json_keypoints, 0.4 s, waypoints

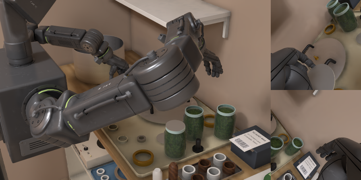R 511 -155 347, 0 0 -100, 97 26 0, 81, tips 13 -10 103, 18 89 104, 3 90 105, -11 90 102, -24 88 86. L 441 244 175, 0 0 -100, -97 26 0, 41, tips 13 -3 105, 12 -77 105, 5 -37 56, -8 -35 50, -18 -34 45. Base. Camera -79 -900 832, 40 78 -49, 88 -47 -3
{"right": {"points": [510.7, -154.4, 466.8, 461.9, -167.5, 346.9, 559.2, -141.7, 346.8], "thumb": [12.6, -10.4, 103.3], "index": [17.8, 89.0, 104.3], "middle": [3.3, 89.6, 105.3], "ring": [-10.5, 89.9, 102.2], "little": [-23.7, 87.8, 85.8]}, "left": {"points": [440.9, 244.2, 295.0, 411.4, 251.7, 175.0, 470.3, 235.9, 175.1], "thumb": [12.6, -3.5, 104.7], "index": [12.4, -77.3, 105.5], "middle": [5.3, -36.7, 55.8], "ring": [-7.9, -34.5, 50.0], "little": [-17.9, -33.8, 45.4]}, "base": [0.0, 0.0, 0.000]}

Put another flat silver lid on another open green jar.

{"right": {"points": [513.2, -160.1, 465.0, 464.3, -172.6, 345.1, 561.6, -146.8, 345.0]}, "left": {"points": [443.2, 239.1, 295.2, 420.7, 245.3, 175.2, 465.1, 233.4, 175.1], "thumb": [12.8, -8.5, 104.7], "index": [12.6, -72.6, 106.5], "middle": [5.2, -36.7, 56.4], "ring": [-8.0, -34.7, 49.8], "little": [-17.7, -33.8, 45.3]}, "base": [16.3, -13.6, -0.177]}
